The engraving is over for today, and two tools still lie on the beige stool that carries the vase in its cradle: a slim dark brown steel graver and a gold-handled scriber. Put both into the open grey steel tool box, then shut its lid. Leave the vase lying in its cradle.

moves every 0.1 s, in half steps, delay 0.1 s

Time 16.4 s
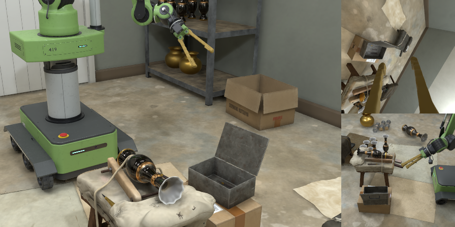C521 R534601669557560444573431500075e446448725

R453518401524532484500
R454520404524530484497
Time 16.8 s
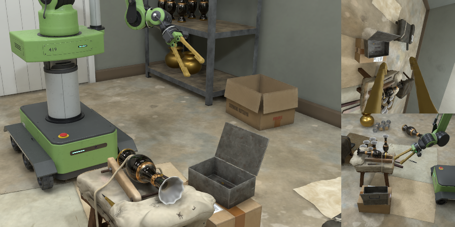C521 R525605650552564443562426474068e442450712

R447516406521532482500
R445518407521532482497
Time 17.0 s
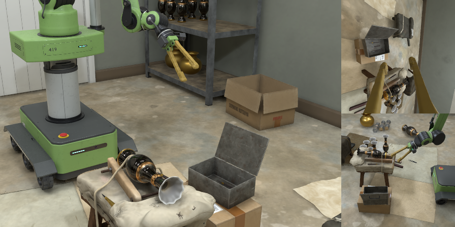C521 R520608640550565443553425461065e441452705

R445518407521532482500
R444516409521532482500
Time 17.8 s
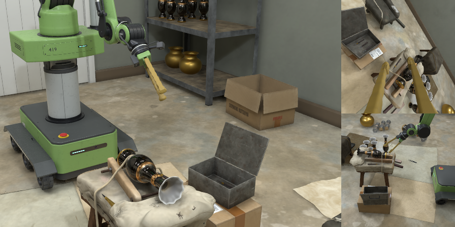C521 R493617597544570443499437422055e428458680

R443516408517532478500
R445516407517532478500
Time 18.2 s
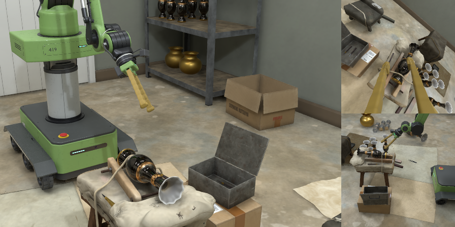C521 R483620579542571443474449418052e420463669

R450518406517534475500
R451518404515534476496
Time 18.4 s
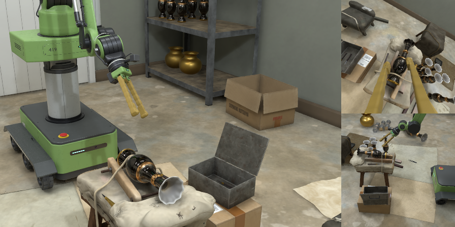C521 R476623566542570443456461419047e417466664

R452518403515532476500
R454518404514532475500
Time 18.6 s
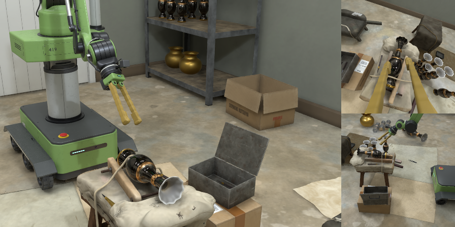C521 R471625555541570442443470423043e413470659

R454520404514534475500
R455526405513532476495
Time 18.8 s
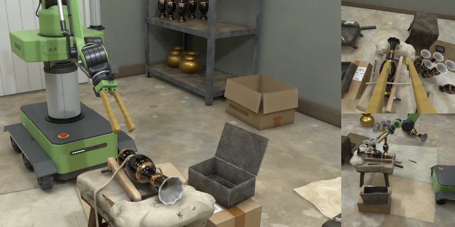C521 R466628544541570441432481430043e410474654

R462544416511528478500
R467564429510524482500
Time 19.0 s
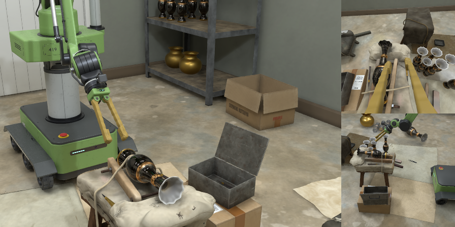C521 R461631534540570440423491437038e407480649

R478584449508516488500
R489592470502510494500
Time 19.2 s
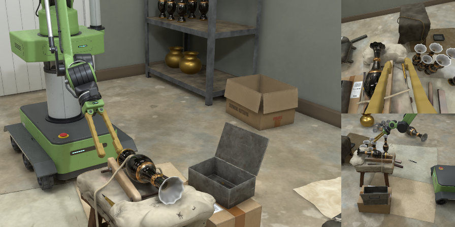C521 R458640527539570440418498443038e405488643

R498578487
R500556497500502500500
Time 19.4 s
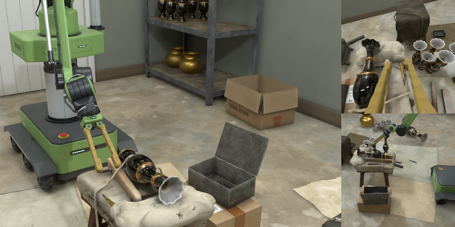C521 R458650524539569439416500446038e406498639

R500528500
R500508500
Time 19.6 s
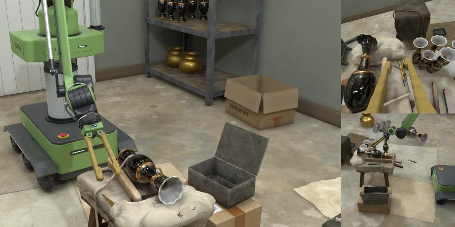C521 R458655524539569439416500446038e406504637

hold
hold
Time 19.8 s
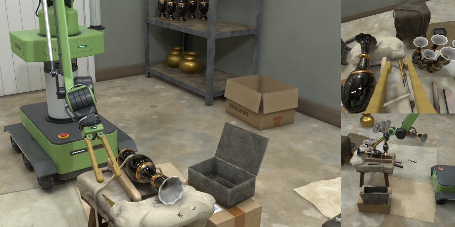C521 R458656524539569439416500446038e407505636

hold
hold
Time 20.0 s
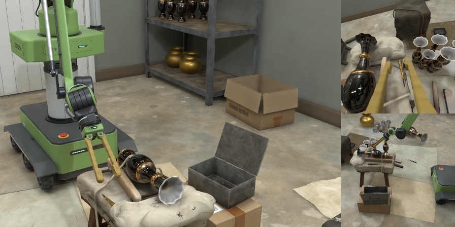C521 R458656524539569439416500446038e407505636

hold
R499494502
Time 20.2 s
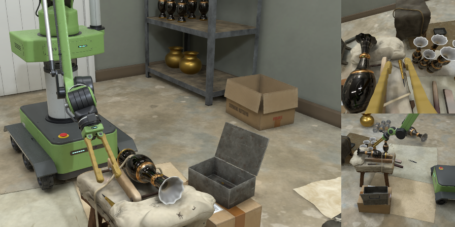C521 R458656524539569439416500446038e407505636

hold
hold
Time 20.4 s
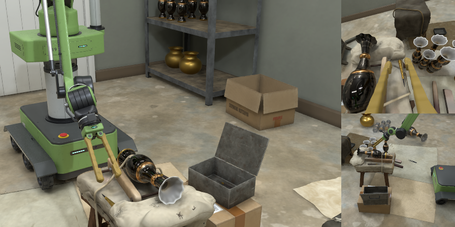C521 R458655524539569439416500446038e407504637

hold
R500518497500500500497
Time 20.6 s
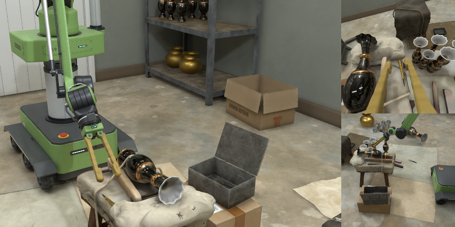C521 R458655524539569439416500446038e407504637

R502542494500500500495
R504556493
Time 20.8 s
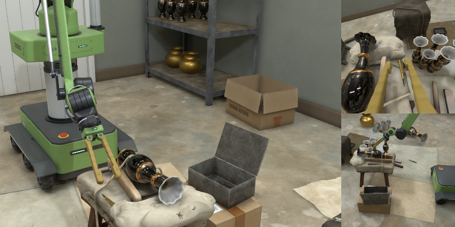C521 R458658524539570439416500446037e407506636

R504558493
R502550494
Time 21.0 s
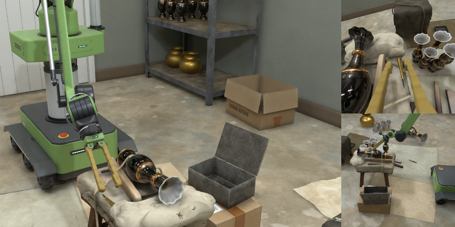C521 R458665523539569439416500446033e407512634

R500536497
R500528500
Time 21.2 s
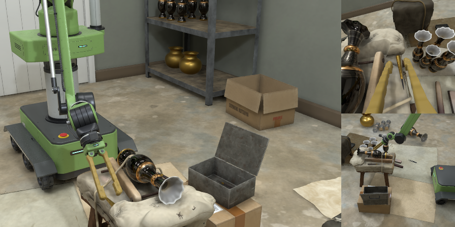C521 R458670522539569439416500446033e408517633

R500524500
R500514500
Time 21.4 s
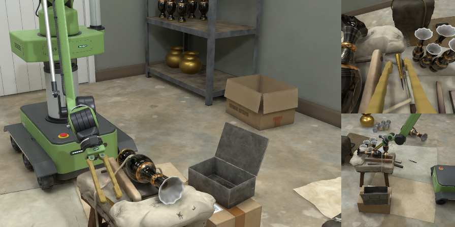C521 R459673522539569439416500446033e408521632

R499502502
hold
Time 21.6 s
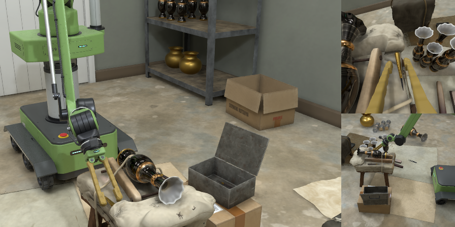C521 R458675522539569439416500446033e408522632

hold
R500500500
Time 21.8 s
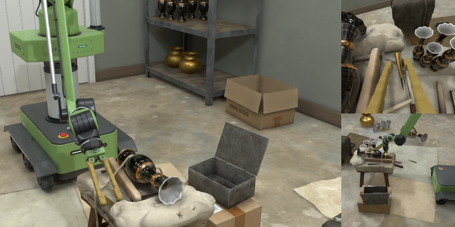C521 R458674522539569439416500446033e408522632

R500502500
R500502500
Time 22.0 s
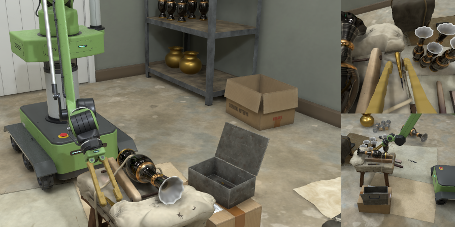C521 R458675522539569439416500446033e408522632

hold
hold
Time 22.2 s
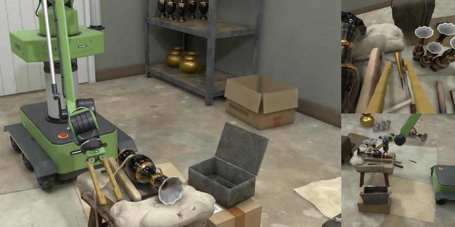C521 R458675522539569439416500446033e408523632

R500502500500498500466
hold
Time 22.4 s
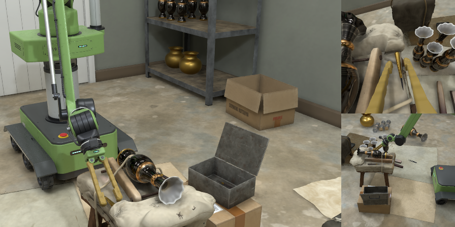C521 R458675522539569439416500446033e408523632

R500500500500500500500
hold
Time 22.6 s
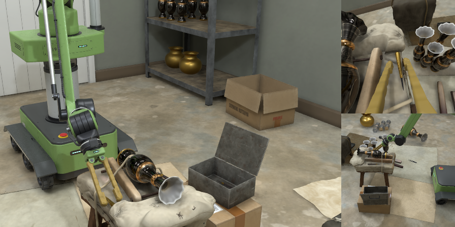C521 R459675522540569440416501445029e408523632

hold
hold
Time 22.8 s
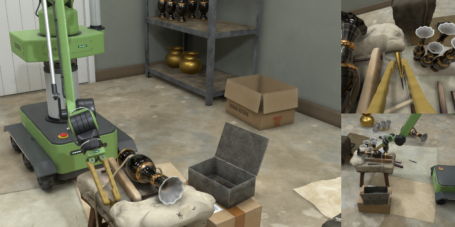C521 R459675522540569440416501446017e408523632

hold
hold
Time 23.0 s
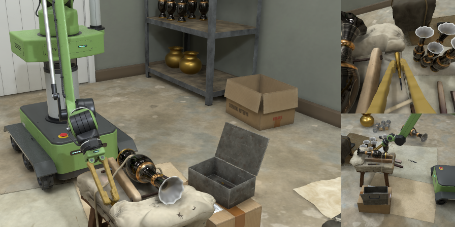C521 R459675522539569440416501446010e408523632

hold
hold
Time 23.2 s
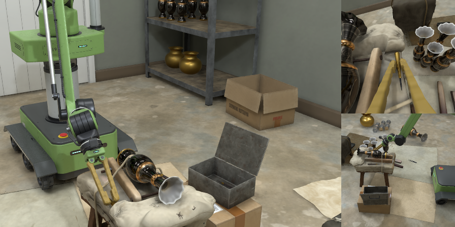C521 R459675522539569440416501446010e408523632

hold
hold
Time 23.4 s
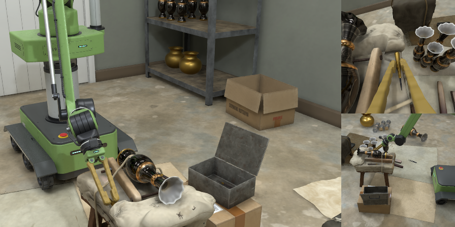C521 R459675522539569440416501446010e408523632

R498494499
R497484500
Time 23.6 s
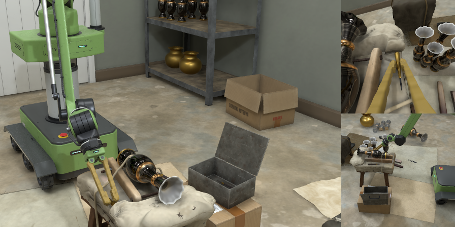C521 R459675522539569440416500446010e408523632

R499466502
R500448500
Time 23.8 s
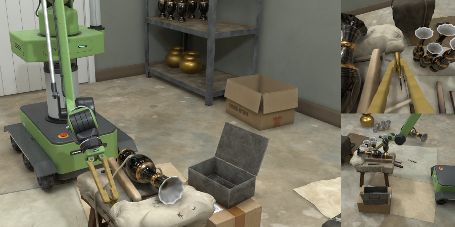C521 R458673522539569440416500446010e408521632

R500444500
R500450500
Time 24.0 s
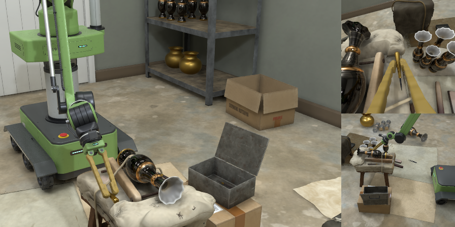C521 R458667522539570440416500446010e408517633

R500466500
hold
